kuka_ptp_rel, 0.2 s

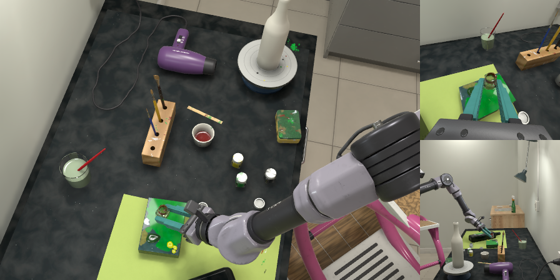R joints -91 67 -13 90 -108 39 -32, 477 589 93, 72 35 -60, 39 -92 -6, 27. Camera 136 761 1190, 37 -30 -88, -55 -83 6

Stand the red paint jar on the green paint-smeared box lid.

PTP_REL {A1 -0.16, A2 2.64, A3 -0.07, A4 -1.96, A5 -1.17, A6 -0.92, A7 -1.46}
GRIP(0.0)
